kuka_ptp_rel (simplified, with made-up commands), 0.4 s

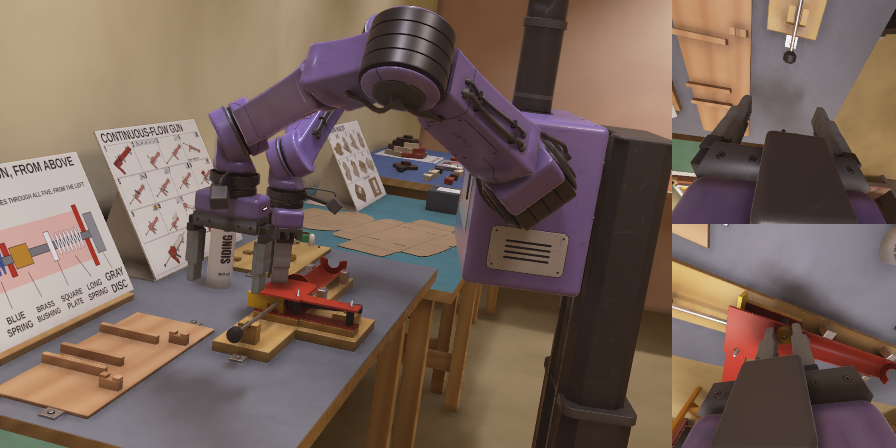R joints 128 19 41 113 -47 -57 61, 429 -93 76, 0 0 -100, 36 -93 0, 24. L joints 135 44 40 114 -43 -78 -29, 460 210 145, -1 -1 -100, -98 19 0, 87. Torso joints 770. Base. Camera 227 1367 492, 7 -98 -21, -99 -10 12

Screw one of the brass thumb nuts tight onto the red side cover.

R: PTP_REL {A1 6.42, A2 -8.69, A3 -7.19, A4 0.11, A5 11.19, A6 9.09, A7 35.79}
R: GRIP(13.9)
L: PTP_REL {A1 0.08, A2 -0.01, A3 0.00, A4 0.08, A5 0.02, A6 -0.02, A7 0.08}
